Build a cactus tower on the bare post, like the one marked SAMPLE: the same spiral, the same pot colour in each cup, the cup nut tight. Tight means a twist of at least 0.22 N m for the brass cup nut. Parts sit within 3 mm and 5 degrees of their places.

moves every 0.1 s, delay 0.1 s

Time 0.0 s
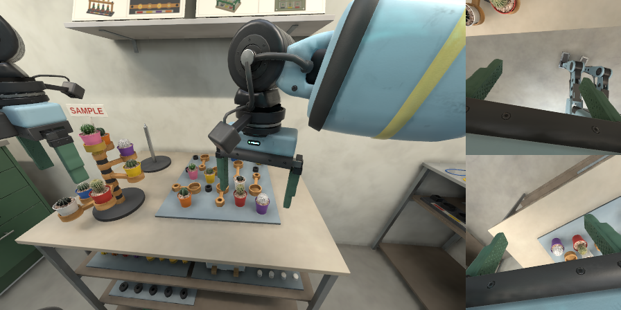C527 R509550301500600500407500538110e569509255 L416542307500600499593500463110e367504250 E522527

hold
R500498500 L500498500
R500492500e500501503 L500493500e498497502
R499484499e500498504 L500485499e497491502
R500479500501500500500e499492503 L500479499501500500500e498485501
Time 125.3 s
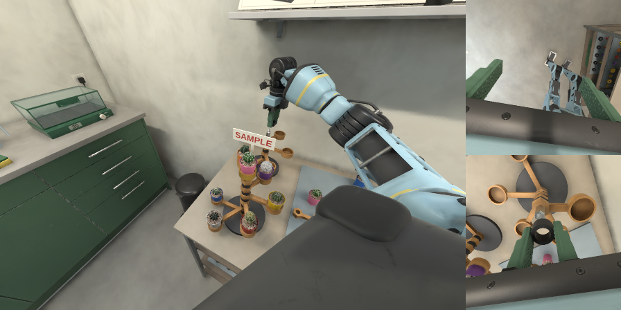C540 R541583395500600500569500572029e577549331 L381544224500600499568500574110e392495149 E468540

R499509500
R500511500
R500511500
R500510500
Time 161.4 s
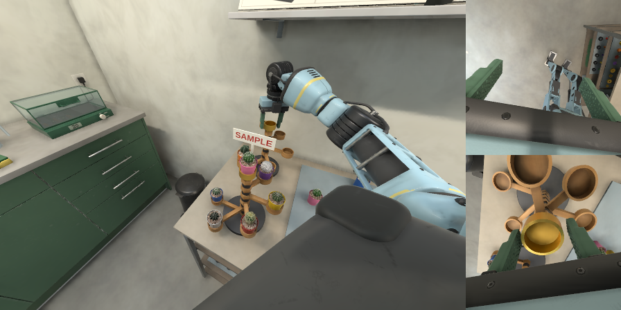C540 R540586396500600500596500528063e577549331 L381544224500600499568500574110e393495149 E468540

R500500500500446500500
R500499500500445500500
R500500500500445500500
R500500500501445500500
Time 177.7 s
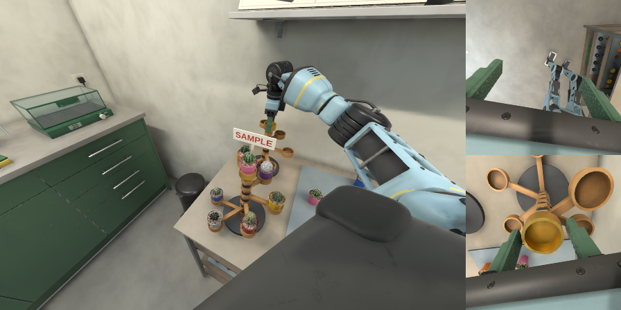C540 R540585396500600501517499598063e577548331 L381544224500600499568500574110e393495148 E468540

R500500500500446500500
R500500500500446500500
R500500500500445499500
R500500500500446499500
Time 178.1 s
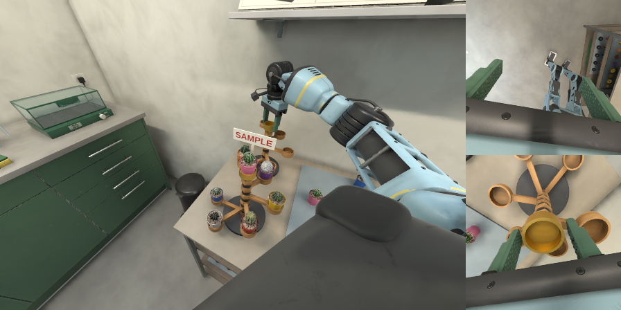C540 R540585396500600500449500586063e578547331 L381544224500600499568500574110e393495149 E468540

R500500500500446500500
R500500500500445500500
R500500500500447500500
R500499500500454500500
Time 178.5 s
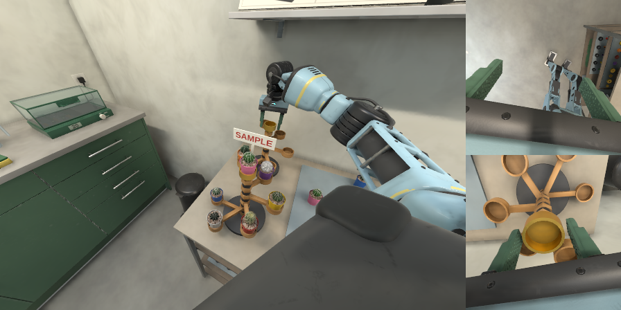C540 R540586396500600500403500523063e578546331 L381544224500600499568500574110e393495149 E468540

R500499501500464500500
R500500500500479500500
hold
hold
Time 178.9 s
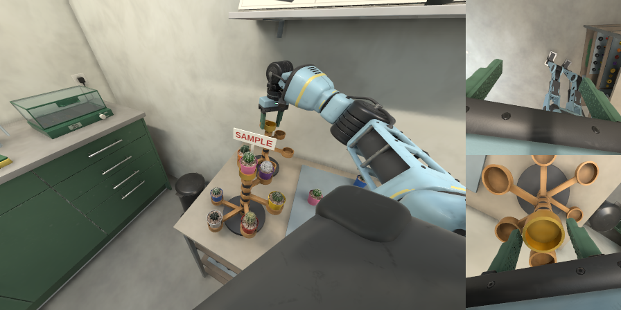C540 R540585396500600500405500470063e578546331 L381544224500600499568500574110e393495149 E468540

R500500500500501499492
hold
R500500500500500500492
hold
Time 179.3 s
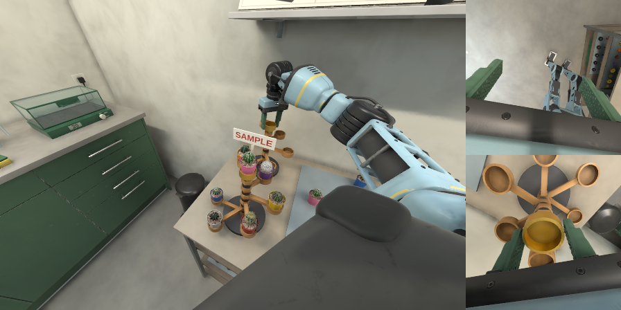C540 R540585396501600500405501470052e577546331 L381544224500600499568500574110e393495149 E468540

R500500500500500500492
hold
R500500500500502500500
R500500500500514500500
R500500500500527500500
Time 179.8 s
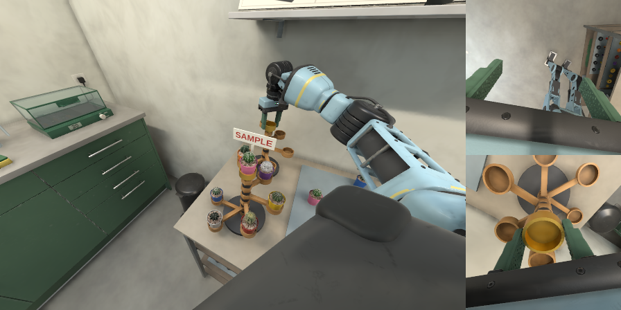C540 R540585396500600500404500470052e577546331 L381544224500600499568500574110e393495149 E468540

R500500500500540500500
R500500500500549501500
R500500500500553501500
R500500500500553501500
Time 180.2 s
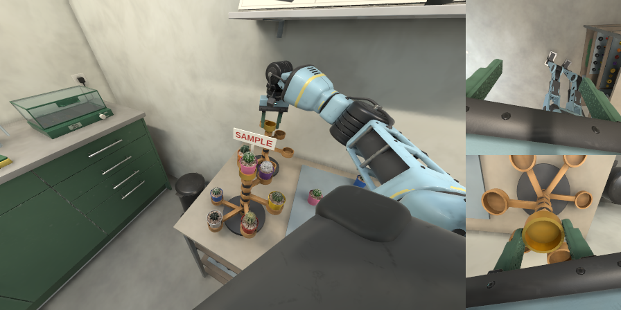C540 R540585396501600500403501525052e577546331 L381544224500600499568500574110e393495148 E468540

R500500500500553501500
R500500500500553501500
R500500500501554501500
R500500501501553500500
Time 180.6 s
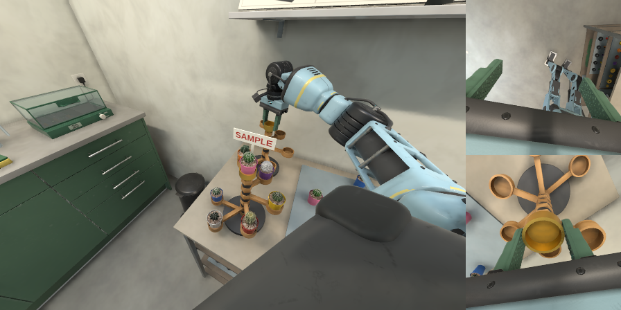C540 R540585396500600500458501591052e577547331 L381544224500600499568500574110e393495148 E468540

R500500501501553500500
R500500501501553500500
R500500501501554500500
R500500501501554500500
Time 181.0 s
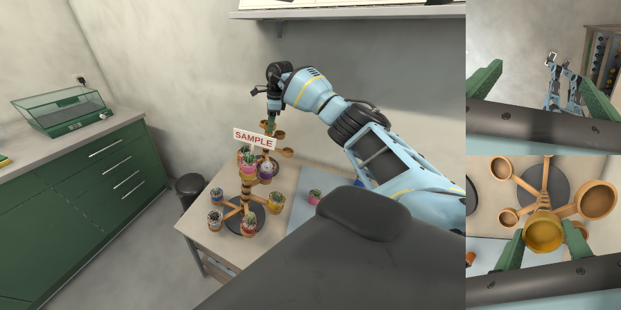C540 R540585396500600500535500594052e577548331 L381544224500600499568500574110e393495149 E468540

R500500501501553500500
R500500501501553500500
R500500501501553500500
R500500501500554500500e501497499
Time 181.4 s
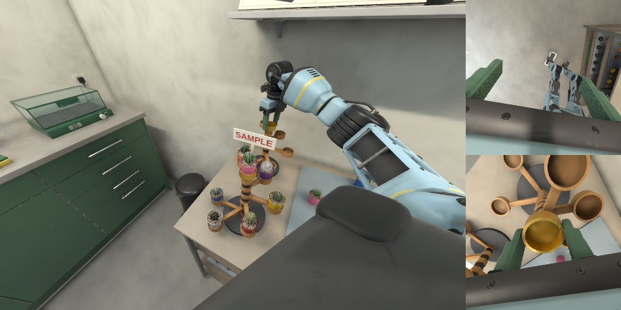C540 R540585396500600500586500550052e576549331 L381544224500600499568500574110e393495149 E468540

R500500501500554500500
R500500501500554500500
R500500501500555500500
R500500501500555500500
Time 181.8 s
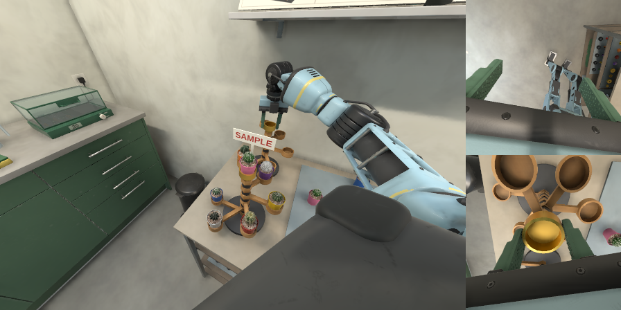C540 R540586396500600500594500465052e576549331 L381544224500600499568500574110e393495149 E468540

R500500500500555500500
R500500500500555500500
R499500500500555500500
R499500500500554501500
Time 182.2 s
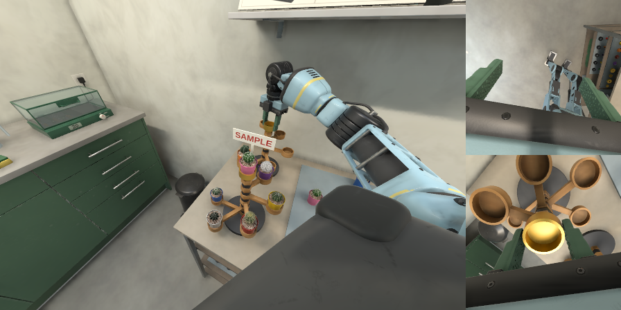C540 R540586396501600500550500413052e576550331 L381544224500600499568500574110e392495149 E468540

R500500500500547501500
R500500501500537500500
R500500501500522500500
hold
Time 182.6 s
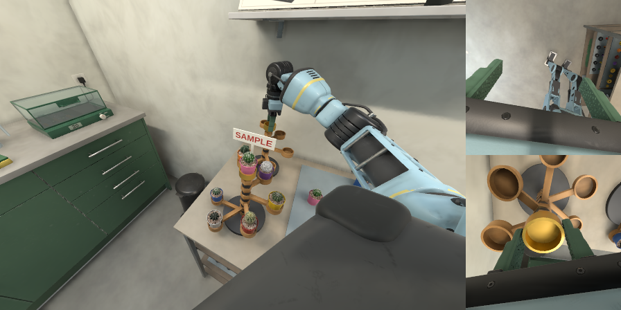C540 R540586396500600500482500402053e575551331 L381544224500600499568500574110e393495149 E468540

hold
hold
R501500501500504500490
R501500501500508500500
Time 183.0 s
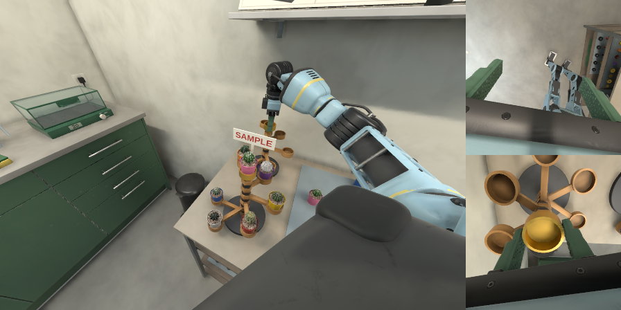C540 R540586396500600500479500402052e575551331 L381544224500600499568500574110e393495149 E468540

R501500500500512500500
R501500501500514500500
R501500500500516499500
R501500501500517499500
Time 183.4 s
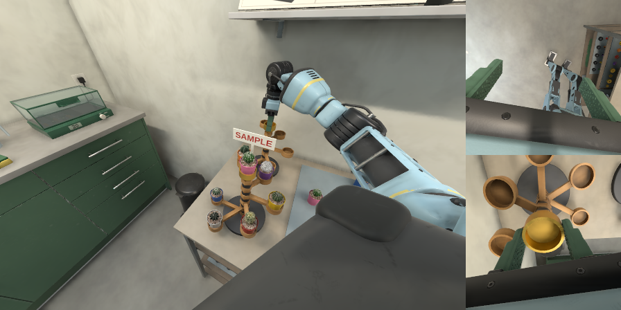C540 R540585396500600500466500406052e575551331 L381544224500600499568500574110e392495149 E468540

R500500500500515500500
R500501500500512500500
hold
R500501501500503500500
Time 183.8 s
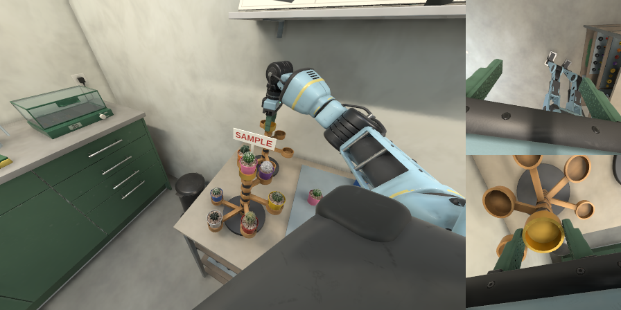C540 R540585396500600500447500415053e575551331 L381544224500600499568500574110e392495149 E468540

hold
hold
R500500501500506500500
R500500501500510500500
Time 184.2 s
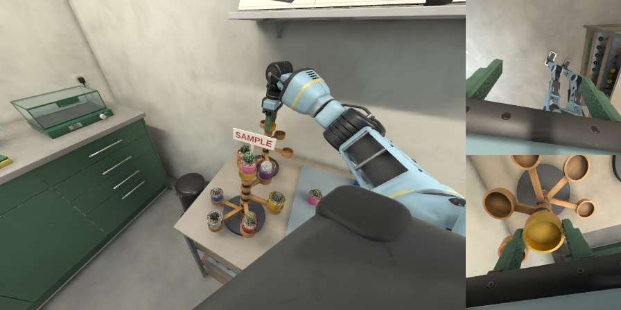C540 R540585396500600500445500417053e575551331 L381544224500600499568500574110e393495149 E468540

hold
R500501501500503500500
hold
hold
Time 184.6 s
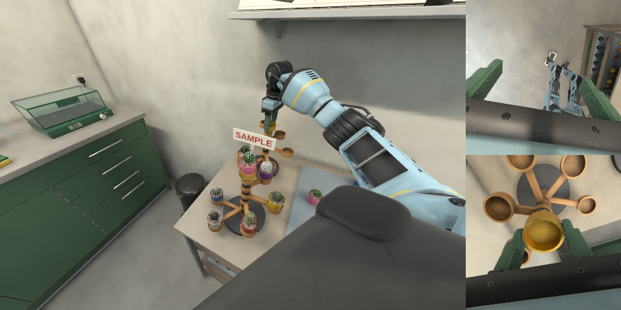C540 R540585396500600500439500420052e575551331 L381544224500600500568500574110e393495149 E468540

R501501500501505500500
R501501500501509500500
R501500501500507500500
R501500500500505500500
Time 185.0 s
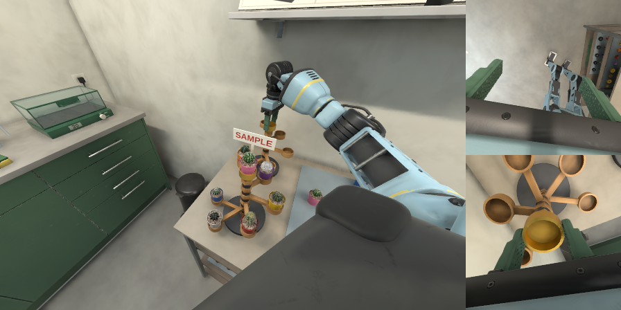C540 R540585396500600500435500424052e575552331 L381544224500600499568500574110e393495149 E468540

hold
hold
R501500500500502500513
hold
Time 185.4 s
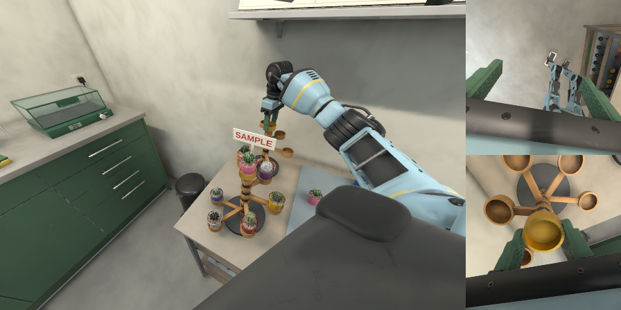C540 R540585396500600500434500425052e575552331 L381544224500600499568500574110e393495149 E468540

hold
hold
hold
hold
hold
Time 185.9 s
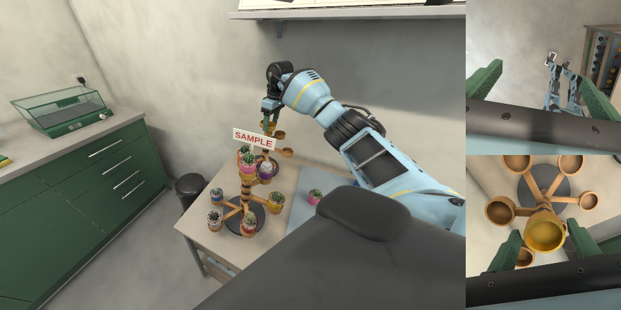C540 R540585396500600500432500426065e575552331 L381544224500600499568500574110e393495149 E468540

R501488499
R506478495499498499500
R520484484499494498500
R535500473498490497500
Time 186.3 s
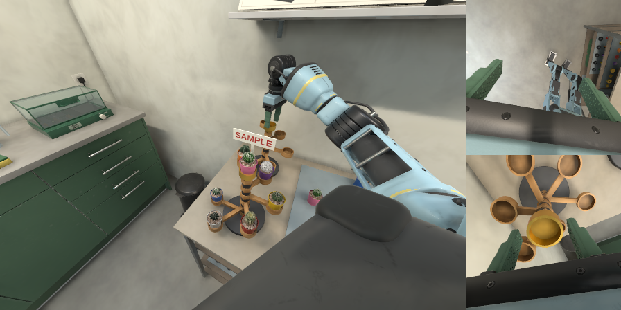C540 R544580393501600500435501424065e579550330 L381544224500600499568500574110e393495149 E468540

R545511467497488496500e552506481
R547516466496488496500e552502476
R547519467496487495500
R548519470497486495500
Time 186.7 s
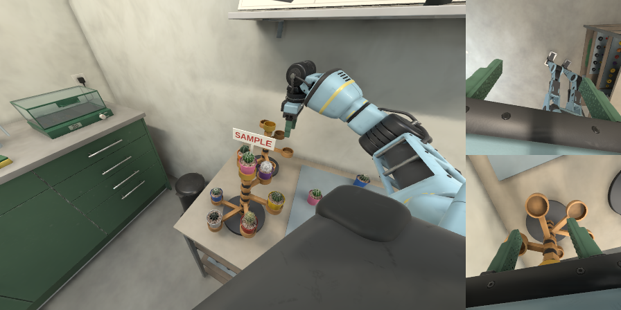C540 R563586380508600496450501413065e600552321 L381544225500600500568500574110e392495149 E468540

R550520474497486495500
R552519479497486494500
R553521483497485494500
R554522487497485494503
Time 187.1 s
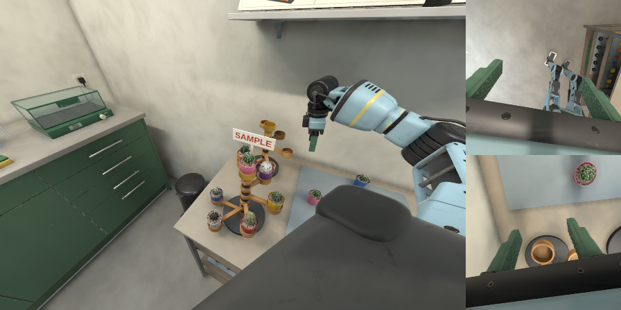C540 R585594370518598495470501404065e616549308 L381544225500600500568500574110e392495149 E468540

R555521490498485493500
R555521491499484493500
R555521492499484494500
R555521492500484493500
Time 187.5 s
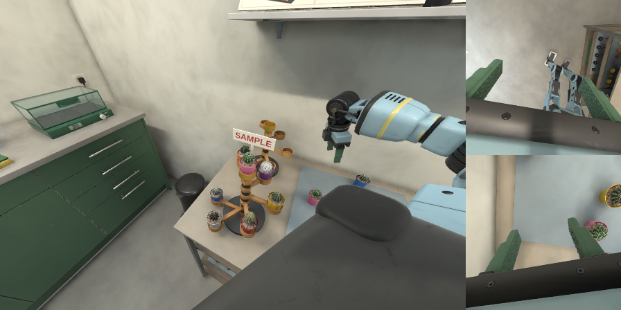C540 R609603366528596498493500400068e625543297 L381544225500600500568500574110e392495149 E468540

R555521492501484493500
R554521492501485493500e512488478
R552520493501486494500
R549519494501486494500
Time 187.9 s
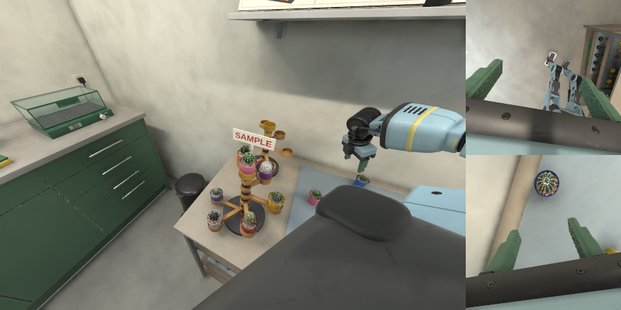C540 R632612363537593506516500401068e631538288 L381544224500600499568500574110e392495149 E468540

R540515495501488495500
R528510497501492497500
R515505498501496498500
hold
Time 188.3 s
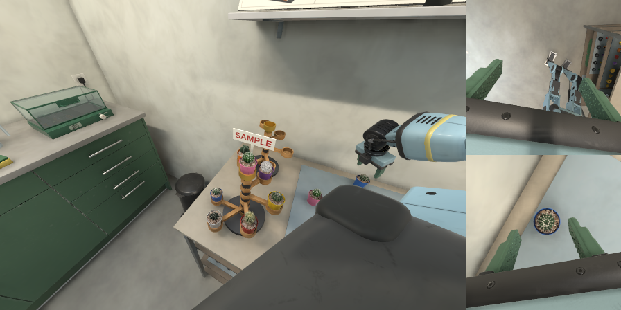C540 R645617361540591512529500404068e632535285 L381544224500600500568500574110e392495149 E468540

hold
hold
R502513501
R505526502
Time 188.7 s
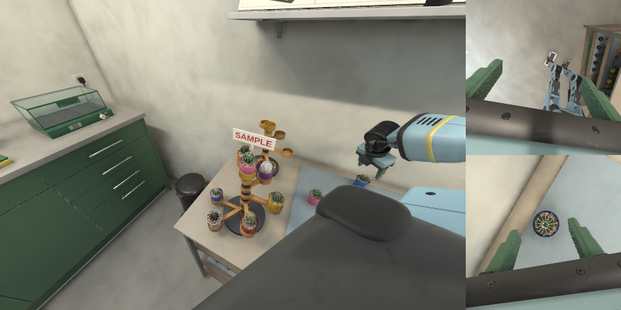C540 R645619361541590513529500404068e632535286 L381544224500600500568500574110e392495149 E468540

R506537502
R506539502
R504535501
R502527500
